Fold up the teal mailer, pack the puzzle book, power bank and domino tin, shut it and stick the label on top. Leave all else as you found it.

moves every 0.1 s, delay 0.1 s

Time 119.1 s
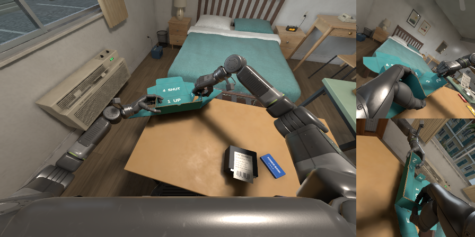C555 R531615368498600510401497513000t518535606i519556608m507544574r490540566l478539559e596580299 L475616354596526492490508401057t516490626i521414626m504424624r488414621l471411609e395610263 E500554

hold
Rt500500499i500499499
Rt501509494i502491494m500500498r500500498l501500499 L500498499
Rt502518487i503483487m500500497r500500497l501500497
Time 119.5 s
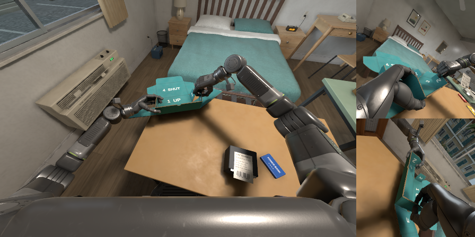C555 R531615368498600510401497513000t518538607i519553608m507544575r490540566l478539559e596580299 L476616354596526492490508401056t514491626i521414627m505424624r488414621l472410609e395610263 E500554

Rt503523483i505479483
Rm500500497r500500497
Rt503523483i505479483m500500497r499500497l501500498
Rm500500497l501501498
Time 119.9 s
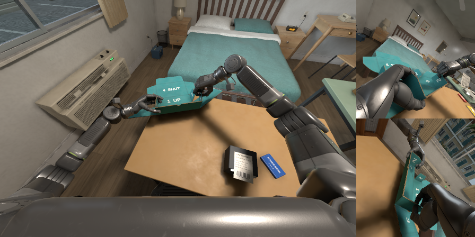C555 R531615368498599510401497513000t518538606i519552608m507544571r491540563l479539556e596580299 L475616354596526492490508401056t514491625i521414627m505424624r488414621l472410609e395610263 E500554

R501499498m500500497r500500497l500501498
Lt499463494r499504500
Rm500500497r500501497l500500498
hold
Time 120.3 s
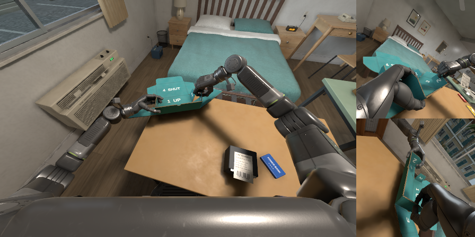C555 R531615368498599510401497513000t518539606i519552608m507544567r490540559l479540554e596581299 L475616354596526492490508401057t514491626i521414627m505424624r488414621l472410609e395610263 E500554

Rm500500497r500501497l500501498
R500500498 L500500498
R501503491500501500500m500500497r500501498 L500503494500502500500
R501508482501503500500 L500508489501504500500
R502516473501506500500m500501499r499501499l500501499 L500517484501505499500
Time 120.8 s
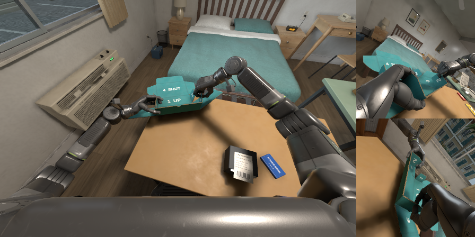C555 R531616365498599510401497514000t518539606i519552608m507544563r490542556l478541552e597581298 L475617352596526490488508401057t514491626i521414627m505424624r487414621l472410609e395610262 E500554

R502523466501507500500 L500524481501506499500t500463494i499515500m500505500
R502527463502507500500 L500528479502507500500
R501528465502507499500e521510473 L500529480502507500500
R501527470501506499500 L500528483501506499500
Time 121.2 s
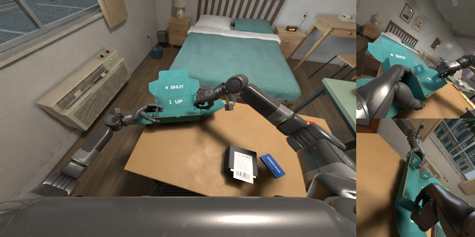C555 R532626352499599513403496523000t518539606i519552608m507545563r490542556l478542551e606587288 L475628345595527482479511403057t514491625i521414627m505424624r487414621l472410609e398614258 E500554

R500524477500505500500 L499524487501505499500
R500520487 L499519493
R500517496500501500500 L500514497
R501510500 L501508500
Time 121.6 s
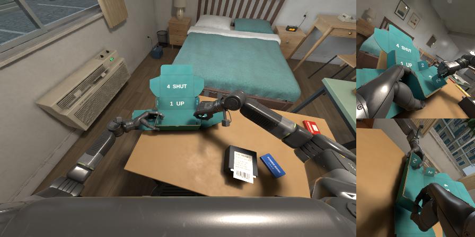C555 R532635344500599513404496529000t518539606i519552608m507545563r490542556l478542551e611590280 L474637340594526477473513405057t514491625i521414627m505424624r487414621l472410609e402617255 E500554

R500503500 Lt501463494i499516500m500507499
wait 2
Lt500468496i499514500m500505499r500502500l503505501
Lt499487500i500506501m500502500r500501500l501502501
Lt499500500i500499500m500499500r500499500l500499500
Lt500501500m500499500r500499500
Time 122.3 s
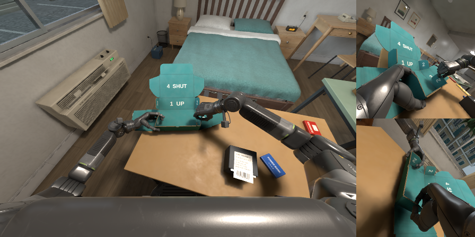C555 R532637345500599514404496529000t518539606i519552608m507545563r490542556l478542551e611591279 L474638340594526477473512405059t516492626i521412627m505424625r487414621l471410609e403618255 E500554

Lt500501500i500499500m500498500r500498500
Lt499500500i500499500m500498500r500497500
Lt499503501i500496501m500495500r500495500l501497499
L500499499t499513499i500487499m500484501r500487500l500492497
Lt499517497i500485497m500479501r500488500l501488495
Lt500516495i500487495m500483500r500491500l500492496
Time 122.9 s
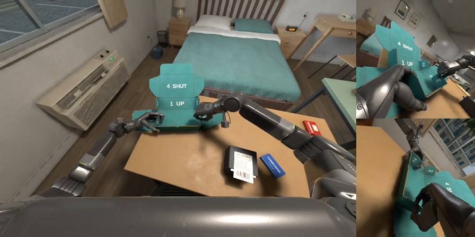C555 R532637345500599514404496529000t518539606i519552608m507545563r490542556l478542551e611591279 L475639340594526477473512404075t515500626i521404627m505416625r487407622l472406608e403618255 E500554

Lt500505498i500491496l500497498
R500503499 L494498502t500498501m500497500
R500504499 L486496505t500495502i500498499
R500505499 L475495505i500501500
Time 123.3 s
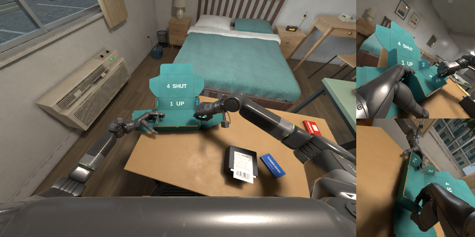C555 R532637345500599514404496529000t518539606i519552608m507545563r490542556l478542551e610591279 L474638340594526477473512404096t515512623i521394624m504399625r487398622l472402605e402618255 E500554

L469493501t500496501i500502501m500501500r500502500l500503501e484490499
L470487498504496500500t500491501i500506501m500507500r500507500l500507503
L475479496509491500500t500488500i500509500m500511500r500512500l500512503
R497506502496498499500 L485475502512488499500t500490500i500511500m500512500r500512500l500506501
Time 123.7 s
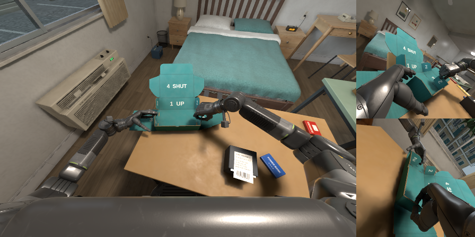C555 R532637345500599514404496529000t518539606i519552608m507545563r490542556l478542551e610591279 L462635341594527480475514404091t515505625i521399626m504401625r487401622l473407608e397615254 E500554

R494509508493497499500 L495476511513488499500t500491499i500509499m500512500r500512500l500504500
R495512511491498499500 L502479517512488499500t500492500i500510500m499505500r500505500l499499499
R498514511490499499500 L505481518512488499500t500496500i500504500m499505500r500505500l499497498
R500512507493499499500 L511486514512488499500t500496500i500505500m500503500
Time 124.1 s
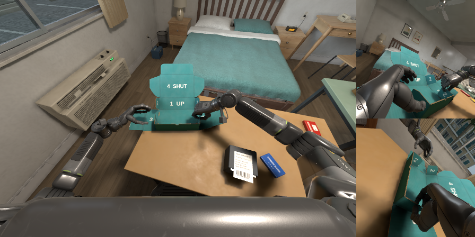C555 R530639348500600506404498527000t517539606i519552608m507545563r490542556l478542551e606592284 L459626346596528501492531405064t515493624i521412625m504415626r487415622l474418611e398617248 E500554

L518492510513488499500t500494500r500502500l499497498
L523496507513487499500t500501500i501500500l499495498
L524499506512487500500t500495500i500503500m500502500l499498498
L516500504508491500500t500501500i500501500m500500499
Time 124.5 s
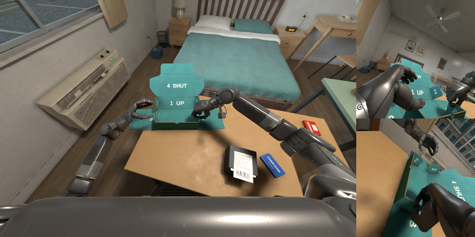C555 R530640350500600501403500526000t517538605i519552607m507545563r490542556l478542551e603592287 L465621351594524523509548413055t515487625i521417625m504418626r487417622l473418611e410624245 E500554

Ll499498499
L500500502m500499500l500499499
hold
hold
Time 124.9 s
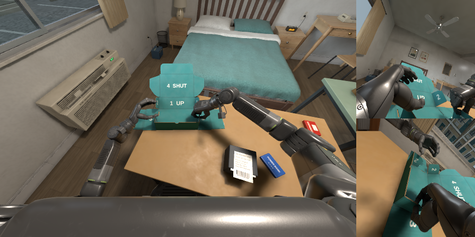C555 R530640350500600501404500526000t517538605i519552607m507545563r490542556l478542551e603592287 L469621352592522532516555418055t515488625i521418626m504418625r487417622l472415609e418627242 E500554

hold
hold
L500501503
hold
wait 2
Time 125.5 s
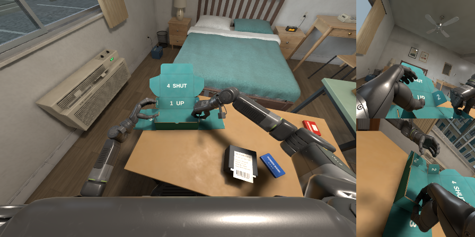C555 R530640350500600501404500526000t517538605i519552607m507545563r490542556l478542551e603592287 L469622353592522532516554418056t515488625i521418626m504417625r487417622l473416609e418627243 E500554

L500506503504501501500
L500512504507501501500
L500514503507501501500
L500513501505500501500
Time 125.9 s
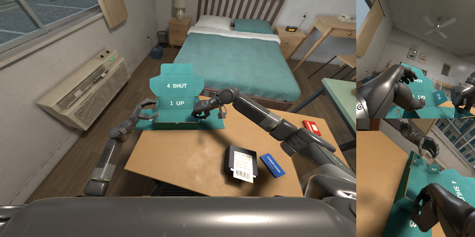C555 R530640350500600501404500526000t517538605i519552607m507545563r490542556l478542551e603592287 L469624354592521532514559420056t515488625i521418626m504417625r487417622l473416609e422628244 E500554

L500509501503500501500
hold
Lt495505500
Lt493506499
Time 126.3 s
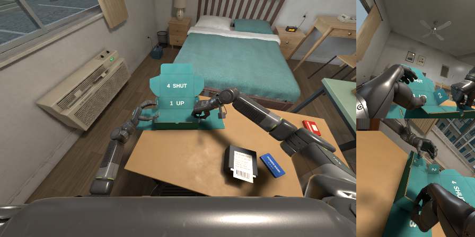C555 R530640350500600501404500526000t517538605i519552607m507545563r490542556l478542551e603592287 L469626354592520533514563423052t520484625i521418626m504417625r487417622l473416609e425629245 E500554

R501508501 Lt492507499
R500506501 Lt491507499
R498505501 Lt490508499
R495504501 Lt489509499
R492504501499500500500 Lt488509499
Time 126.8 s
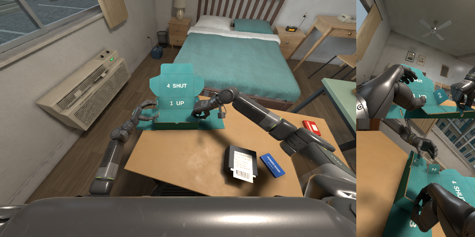C555 R530640350500600501404500526000t517538605i519552607m507545563r490542556l478542551e603592287 L469626354592520533514563423053t519485624i521418626m504417625r487417622l473416609e425629245 E500554

R492504500 Lt488509499
Lt488509499
Lt488509499
Lt488509498
R495504500 L501506501t487509498
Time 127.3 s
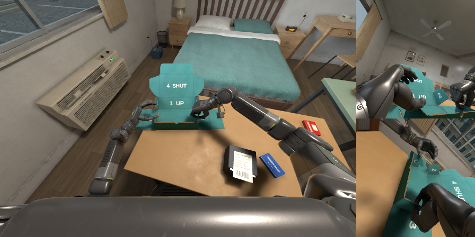C555 R528640350500600500404500526000t517538605i519552607m507545563r490542556l478542551e602592288 L468626354592520533513562423055t517488625i521418626m504417625r487417622l473416609e424629245 E500554

R495501499 L501503501
R496498498 L500501500
R496497498 Lt489509498
L499503500
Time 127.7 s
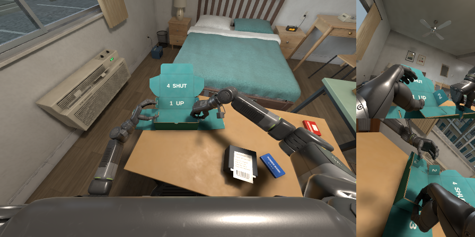C555 R528639349500600500403500526000t517538606i519552608m507545563r490542556l478542551e602592287 L469625353592521533513562423056t513489624i521418626m504417625r487417622l473416609e423629244 E500554

R498499500 L500505500
R499500501 L500507500t492508499
R499501501 Lt493508499
L499507500
